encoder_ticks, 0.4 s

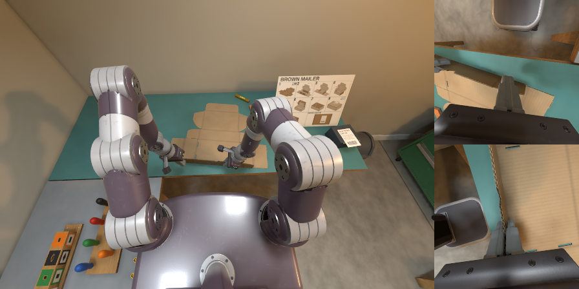R joints -10 30 64 83 111 20 -5, 370 -60 810, 12 35 -93, 99 -12 9, 7. L joints 7 51 5 127 -84 -18 69, 355 158 865, 2 -31 -95, 12 94 -31, 0. Torso joints 768. Base. Head -2 60. Camera 9 -1 1628, 50 -1 -86, -3 -100 0
1933,2386,2773,2994,3315,2281,1993,7,2133,2632,2104,3496,1097,1841,2832,0,768,0,0,2048,2030,2727

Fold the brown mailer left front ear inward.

1945,2473,2647,3040,3196,2283,2107,0,2136,2752,2069,3391,1028,1843,2902,0,768,0,0,2048,2029,2725
